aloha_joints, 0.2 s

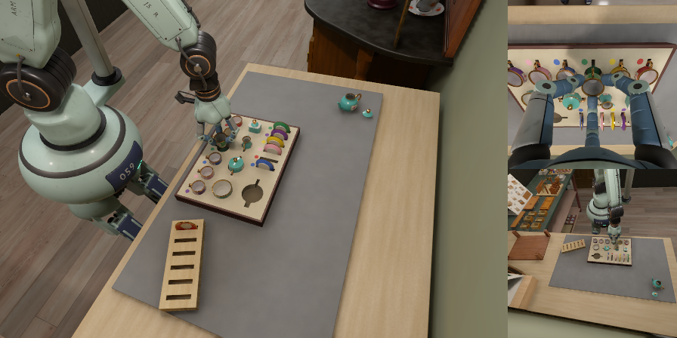R joints -20 17 131 -5 25 -35, 321 127 82, -1 1 -100, 51 86 0, 30, tips 0 -21 147, 20 12 146, -21 12 146. Torso joints 280. Base. Camera 660 -344 682, -28 53 -80, 93 36 -8
[-0.353, 0.303, 2.280, -0.086, 0.441, -0.612, 0.21, 0.000, -0.021, 0.147, 0.020, 0.012, 0.146, -0.021, 0.012, 0.146, 0.280, 0.000, 0.000, 0.000]

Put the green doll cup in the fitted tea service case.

[-0.355, 0.314, 2.284, -0.089, 0.417, -0.599, 0.11, 0.000, -0.011, 0.142, 0.007, 0.004, 0.140, -0.010, 0.006, 0.141, 0.280, 0.000, 0.000, 0.000]
